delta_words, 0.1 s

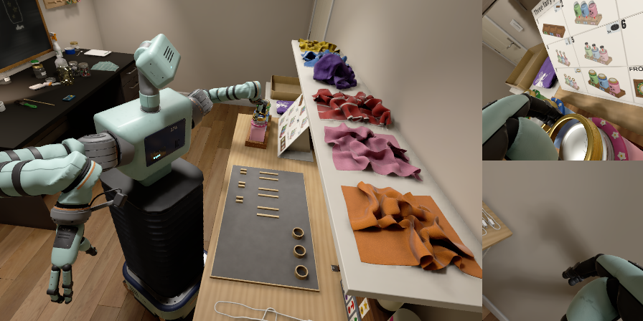R -284 531 292, 0 100 0, -9 0 -100, 81, tips 13 -10 103, 18 89 104, 3 90 105. L 151 682 1298, 0 100 0, -51 0 -86, 67, tips 13 -1 105, 18 -80 105, 3 -80 105. Base. Camera 852, 4 61 79, 100 -7 0

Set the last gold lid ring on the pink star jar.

R right 0 L down 1 near 2 close 15t500486500i500511501m500504500 B500500500
